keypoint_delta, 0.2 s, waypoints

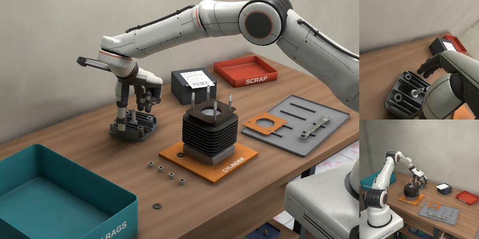R -114 855 1534, -1 100 0, 39 1 92, 124, tips 21 -6 177, 34 139 178, 9 139 178, -14 57 89, -31 57 79. Base. Camera 904, 1 49 87, 100 -2 0

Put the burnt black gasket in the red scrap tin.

R502470498501501495505500503t500499500i500501500m500501500r500500504l500500502 B500500500
